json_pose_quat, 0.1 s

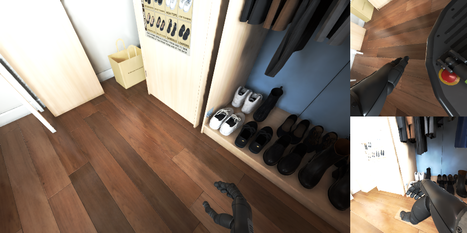R 465 -112 418, 61 49 -62, 74 -63 23, 47, tips 15 16 125, 21 78 125, 4 78 125, -12 78 122, -27 81 109. L 114 289 170, -33 13 -93, -94 1 34, 30, tips 55 -104 75, 27 -144 97, 4 -153 102, -18 -145 97, -40 -123 85. Base. Head 0 18. Camera 343 1 902, 66 0 -75, 0 -100 0
{"right": {"position": [0.465, -0.112, 0.418], "rotation": [0.081, -0.796, -0.421, -0.427], "gripper": 0.047, "thumb": [0.015, 0.016, 0.125], "index": [0.021, 0.078, 0.125], "middle": [0.004, 0.078, 0.125], "ring": [-0.012, 0.078, 0.122], "little": [-0.027, 0.081, 0.109]}, "left": {"position": [0.114, 0.289, 0.170], "rotation": [0.077, 0.685, -0.706, -0.165], "gripper": 0.030, "thumb": [0.055, -0.104, 0.075], "index": [0.027, -0.144, 0.097], "middle": [0.004, -0.153, 0.102], "ring": [-0.018, -0.145, 0.097], "little": [-0.040, -0.123, 0.085]}, "base": [0.000, 0.000, 0.000], "head": [-0.002, 0.314]}

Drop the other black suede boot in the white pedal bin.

{"right": {"position": [0.465, -0.112, 0.417], "thumb": [0.015, 0.015, 0.125], "index": [0.021, 0.077, 0.125]}, "left": {"rotation": [0.077, 0.685, -0.706, -0.166], "thumb": [0.056, -0.104, 0.075]}, "base": [0.059, -0.018, -0.074], "head": [-0.002, 0.313]}
